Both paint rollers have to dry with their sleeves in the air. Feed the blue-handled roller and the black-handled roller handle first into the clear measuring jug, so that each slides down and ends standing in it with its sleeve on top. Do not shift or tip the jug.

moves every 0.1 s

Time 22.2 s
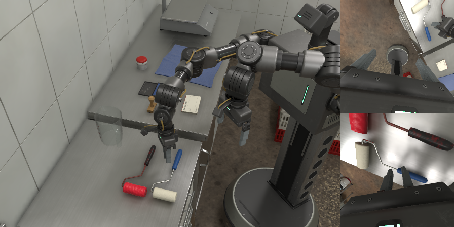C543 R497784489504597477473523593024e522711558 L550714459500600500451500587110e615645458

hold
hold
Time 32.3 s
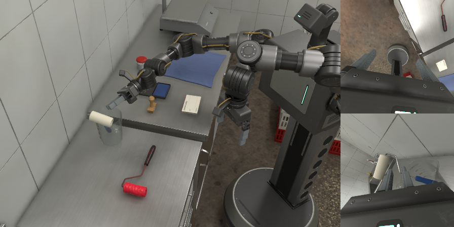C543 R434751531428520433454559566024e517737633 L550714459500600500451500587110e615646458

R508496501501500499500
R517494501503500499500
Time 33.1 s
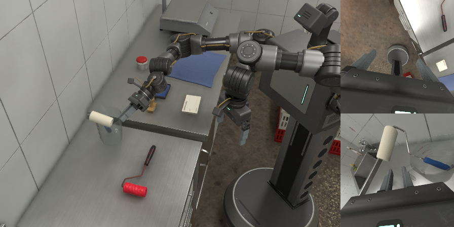C543 R449756515431546444462543582024e513730620 L550714459500600500451500587110e615646458

R519523455517502492500
R518523456517502492500
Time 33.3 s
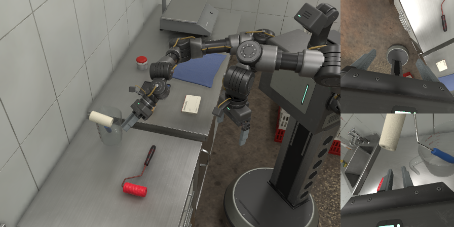C543 R452760507433555450466536587024e511728607 L550714459500600500451500587110e615646457

R517525456517502493500
R516526456516501493500e510489426
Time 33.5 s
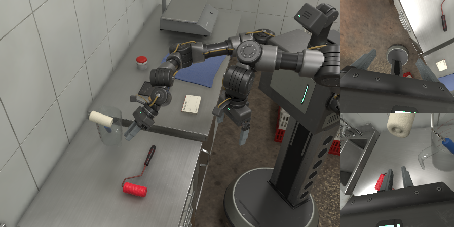C543 R456765498435564458468528591024e512726593 L550714459500600500451500587110e615646457

R516528457516501493500e517490424
R515529459516502493500e523490422
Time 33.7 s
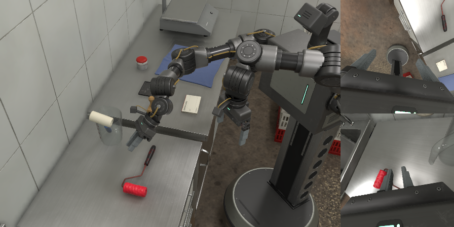C543 R458771490438571465470519593024e514724578 L550714459500600500451500587110e615645457

R515530462514502494500
R513530467513501495500
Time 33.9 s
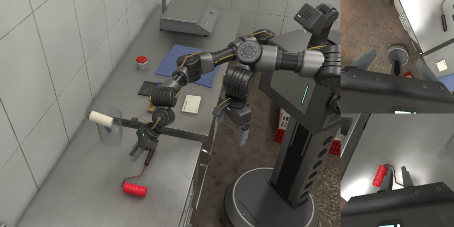C543 R461777482441576473471512595024e520723563 L550714459500600500451500587110e615646458

R511528475510501496500
R508524482508501497500
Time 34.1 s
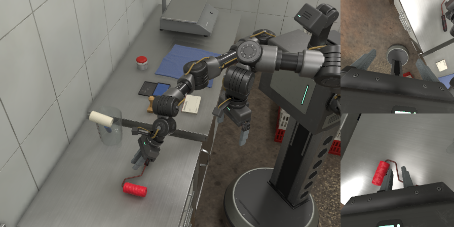C543 R463782477443579479472506596024e526723551 L550714459500600500451500587110e615646458

R505515491
hold
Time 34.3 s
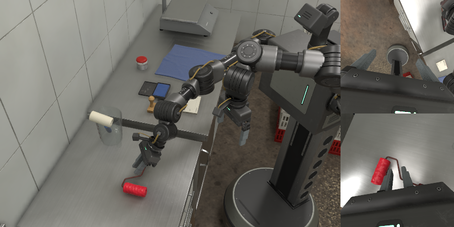C543 R464785476444580481473503596024e532723544 L550714459500600500451500587110e615646458

R499501501500500500500
hold
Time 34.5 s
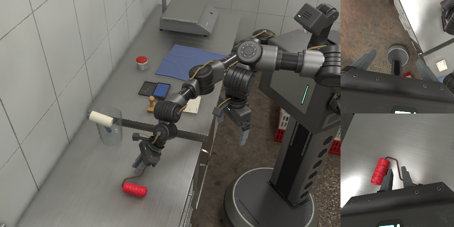C543 R464785476444580481473504596024e532723544 L550714459500600500451500587110e615646458

R500500500
hold
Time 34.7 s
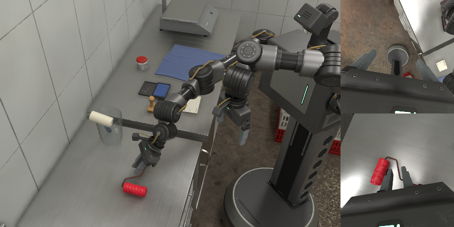C543 R464785476444581481473504596024e532723544 L550714459500600500451500587110e615646458

hold
R496510498
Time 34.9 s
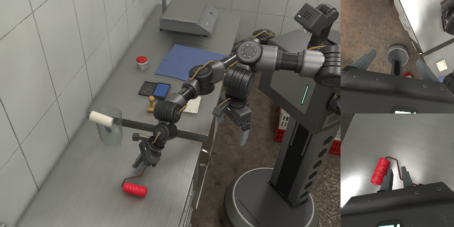C543 R464785476444581481473504596024e532723544 L550714459500600500451500587110e615646458

R492520497
R492526495e523513478
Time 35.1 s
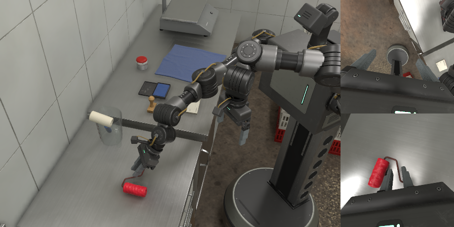C543 R462790475444581481473504596024e535725540 L550714459500600500451500587110e615646458

R493523496
R495521498
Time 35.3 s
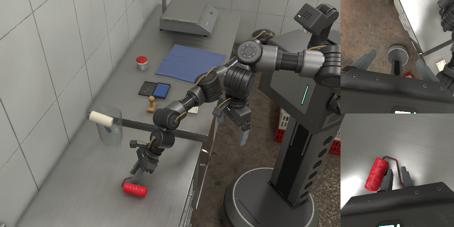C543 R461793474444581481472504596024e539727537 L550714459500600500451500587110e615646458

R495515500
R496509501
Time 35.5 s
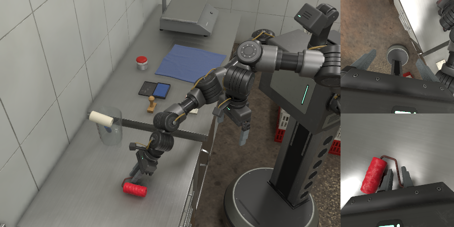C543 R460797474444581481473504596024e539729537 L550714459500600500451500587110e615646458

R498503500500500500500
hold
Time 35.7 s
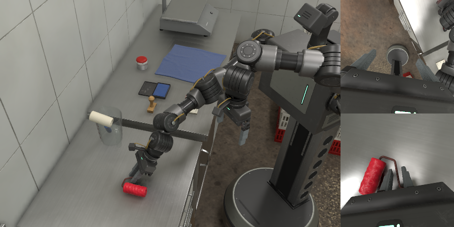C543 R460797474444581481473504596024e539730537 L550714459500600500451500587110e615646458

hold
hold
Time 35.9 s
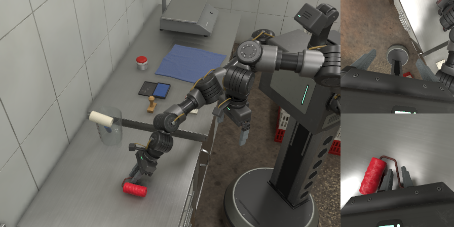C543 R460797474444581481473503596024e539730537 L550714459500600500451500587110e615646458

hold
R499500501500500500476
hold
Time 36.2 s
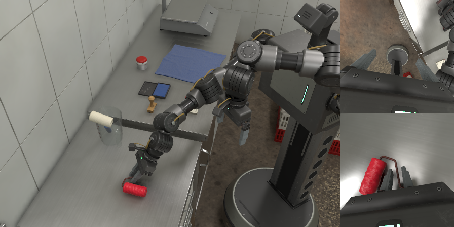C543 R460797474444581481473503596024e539730537 L550714459500600500451500587110e615646458

R500500500
hold
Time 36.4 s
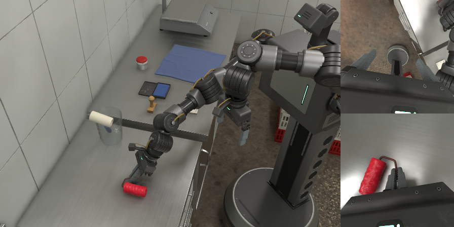C543 R460797474444581481473503596005e539730538 L550714459500600500451500587110e615646458

hold
hold
R500497500e498500502
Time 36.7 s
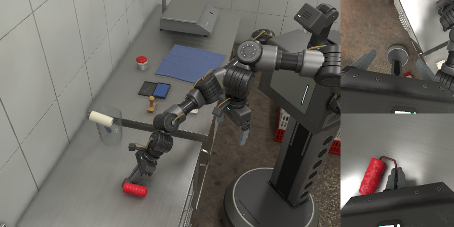C543 R460797474444581481473503596005e539730538 L550714459500600500451500587110e615646458

R499488500499500501500e490499509
R498476501498501501500e483497517
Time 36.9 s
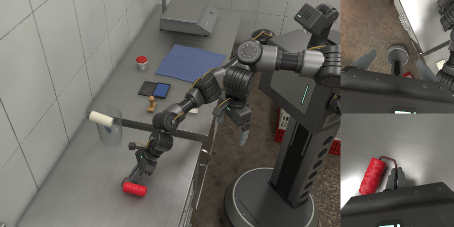C543 R460796474444580481473504596005e538731539 L550714459500600500451500587110e615646458

R495464503496502502500
R492456506493504503500
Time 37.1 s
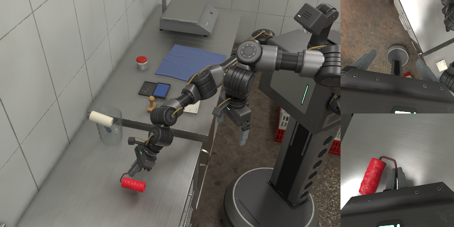C543 R458787475442579479474506596005e533730543 L550714459500600500451500587110e615646457

R489449509491505505500
R487444511489506506500
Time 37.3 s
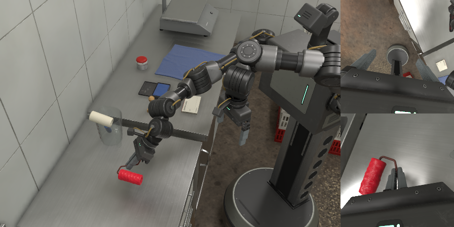C543 R456777476438575476478512597005e528729550 L550714459500600500451500587110e615646457

R484442513487507507500
R482443515486508508500
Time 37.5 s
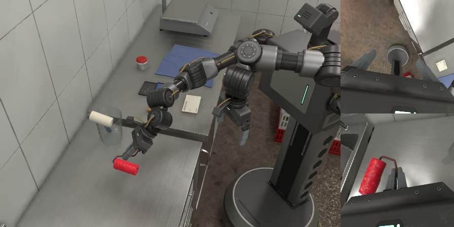C543 R453766479433569473482520596005e524727556 L550714459500600500451500587110e615646457

R481445519486508509500e482494533
R481446521485509509500e484493532
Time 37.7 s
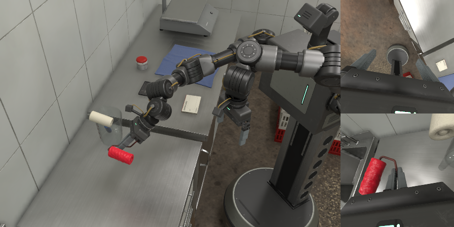C543 R450758482429564471485526595005e520726563 L550714459500600500451500587110e615646457

R481448524485509509500e484494533
R481451526484509509500e487498533
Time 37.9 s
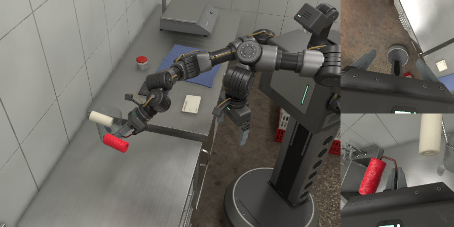C543 R447748486424557470489535593005e517725569 L550714459500600500451500587110e615646457

R481453529484508509500e489498535
R482457531484508509500e489499536
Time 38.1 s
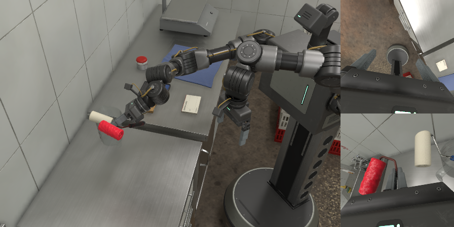C543 R443739492419549468492544589005e515725576 L550714459500600500451500587110e615646458

R483459533485509510500
R484463534485509510500
